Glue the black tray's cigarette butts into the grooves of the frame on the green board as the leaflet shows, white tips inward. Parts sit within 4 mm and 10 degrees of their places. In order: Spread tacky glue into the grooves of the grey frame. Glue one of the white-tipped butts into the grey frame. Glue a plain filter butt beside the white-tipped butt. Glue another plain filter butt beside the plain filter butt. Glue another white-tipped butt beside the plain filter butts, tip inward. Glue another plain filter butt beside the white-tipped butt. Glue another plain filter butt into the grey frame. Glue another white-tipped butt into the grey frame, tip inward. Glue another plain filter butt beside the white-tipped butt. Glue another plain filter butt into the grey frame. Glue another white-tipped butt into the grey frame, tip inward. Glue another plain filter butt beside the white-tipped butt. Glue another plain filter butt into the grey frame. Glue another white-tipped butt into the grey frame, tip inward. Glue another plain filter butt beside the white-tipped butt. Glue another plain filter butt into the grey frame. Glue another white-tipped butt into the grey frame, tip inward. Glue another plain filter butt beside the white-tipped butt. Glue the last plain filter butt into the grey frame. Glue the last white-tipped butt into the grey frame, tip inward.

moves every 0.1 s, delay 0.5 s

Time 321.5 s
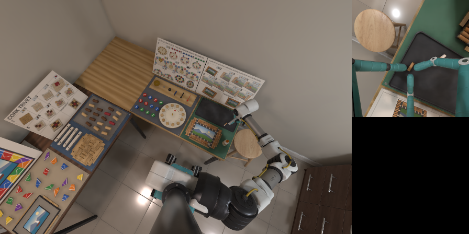C569 R612792354500600500412500548018t500484667i513508668m487508667e625698266

hold
hold
hold
Rt500503501i496498500m503498501
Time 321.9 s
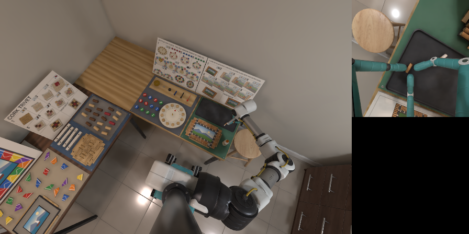C569 R611796355500600500413500549018t500484667i513508668m487508667e623700267

Rt500505500m504498500
Ri495497500m504497500
R498499500t500505500i496497500m504497500
Rt500499500i496497500m504497500
Rt500499500i495497499m505497500
